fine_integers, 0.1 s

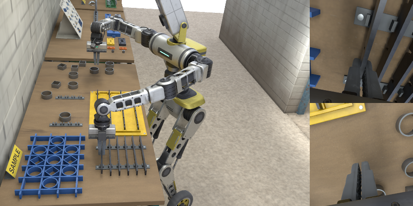R 326 -344 151, 0 0 -100, 87 -49 0, 4. L 632 254 33, 9 16 -98, -87 49 0, 6. Base. Camera 1223 1248 975, -56 -65 -51, -79 61 10
32551,-34442,15143,27123,15838,8,368,63226,25388,3324,-15019,25793,1360,578,0,0,0

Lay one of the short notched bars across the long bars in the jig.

32516,-34454,15156,27121,15837,19,684,62965,24974,6626,-14829,25986,1281,0,0,-1,0
